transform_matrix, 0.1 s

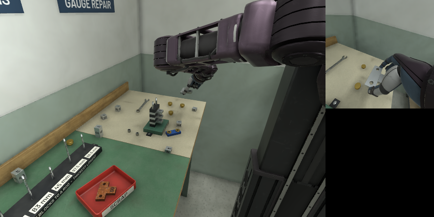R -418 -427 1003, 0 -47 -88, -100 0 0, 39, tips 13 4 104, 13 73 105, 5 37 54, -8 34 49, -18 34 44. Base. Camera 413 -270 1344, -84 -28 -47, -32 95 2
matrix: 0.005 -1.000 -0.002 -0.418 -0.882 -0.004 -0.472 -0.427 0.471 0.004 -0.882 1.003; gripper: 0.039; thumb: 0.013 0.004 0.104; index: 0.013 0.073 0.105; middle: 0.005 0.037 0.054; ring: -0.008 0.034 0.049; little: -0.018 0.034 0.044
base: 0.000 0.000 0.000

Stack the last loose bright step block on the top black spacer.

matrix: 0.010 -1.000 0.003 -0.375 -0.882 -0.010 -0.471 -0.457 0.471 0.002 -0.882 1.023; gripper: 0.024; thumb: 0.014 0.021 0.103; index: 0.014 0.056 0.104; middle: 0.005 0.038 0.053; ring: -0.008 0.035 0.047; little: -0.018 0.035 0.043
